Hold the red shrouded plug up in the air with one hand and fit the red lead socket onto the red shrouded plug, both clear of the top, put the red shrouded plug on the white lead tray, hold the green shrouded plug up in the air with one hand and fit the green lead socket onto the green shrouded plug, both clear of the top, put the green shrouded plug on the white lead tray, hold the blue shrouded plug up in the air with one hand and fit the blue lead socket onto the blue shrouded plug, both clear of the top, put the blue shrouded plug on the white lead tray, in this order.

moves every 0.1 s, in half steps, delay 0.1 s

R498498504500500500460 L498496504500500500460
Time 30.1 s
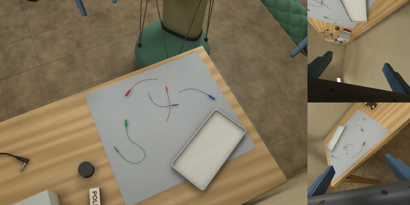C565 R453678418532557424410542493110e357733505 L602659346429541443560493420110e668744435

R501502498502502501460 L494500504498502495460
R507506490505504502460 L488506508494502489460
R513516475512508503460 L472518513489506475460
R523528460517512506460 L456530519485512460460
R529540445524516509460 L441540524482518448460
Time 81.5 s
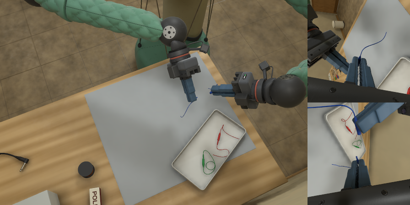C565 R530697342530555422541419459003e399671439 L545696351422554532543583464006e676703417

R516492514495498496500 L480496511500506504500
R510494511 L485494509499502502500
R507496510498500499500 L489496506
hold
hold
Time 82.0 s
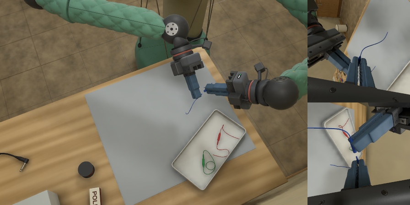C565 R533696344533551421539416462003e399674439 L541696352422552535539584462006e672708414

hold
hold
R501496507
R505496509
R505496509
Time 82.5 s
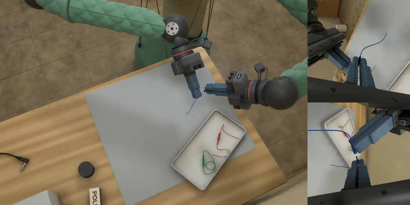C565 R533696345533551421539416462003e399674439 L541696352422552535539584462006e672708414

R503496508
hold
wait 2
R501498503
R503498503
R504496506
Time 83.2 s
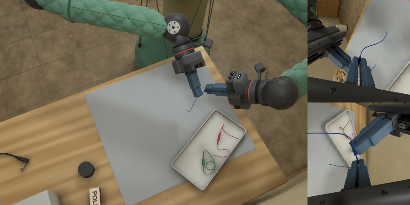C565 R534696346533551421539416462003e400674439 L541696352422552534539584462006e672708414

R504496506
R504496506
R502496505
R503496508
R505496509
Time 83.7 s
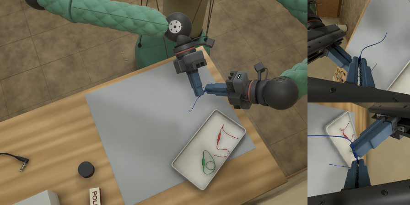C565 R535696346533551420539416462003e401674438 L541696352422552535539584462006e672708414

R505498509
R505498509
R507498510
R507496510
R507496510
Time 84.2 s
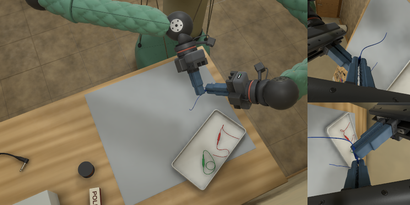C565 R536696347532551420539416462003e401675438 L541696353422552535539584462006e672708414

R507496510
hold
hold
hold
hold
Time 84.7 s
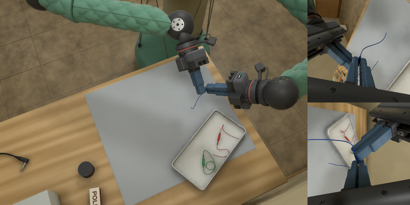C565 R536696348532551420539416462003e402675438 L541696353422552535539584462006e672708414

R500498504
R499498502
R497498501
R497496501
R497496501
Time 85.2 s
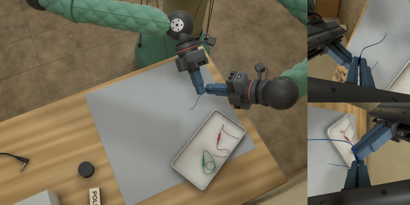C565 R536696348533551421539416462003e401675438 L541696352422552534539584462006e672708414

hold
hold
R500496504
R504496506500500500515
hold
hold
